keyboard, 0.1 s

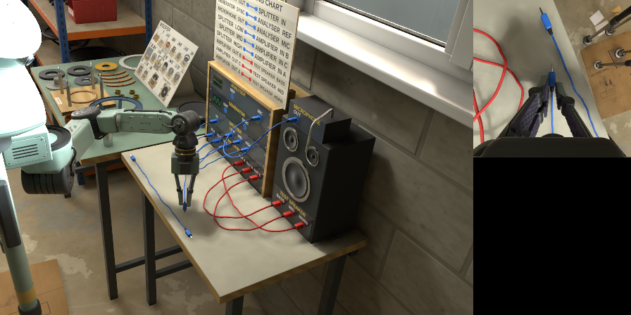R -102 910 1212, 2 97 -23, -100 0 -9, 11. Base. Camera 954, 4 52 85, 100 -7 0

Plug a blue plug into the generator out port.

> d2 r6 w9 q4 x11
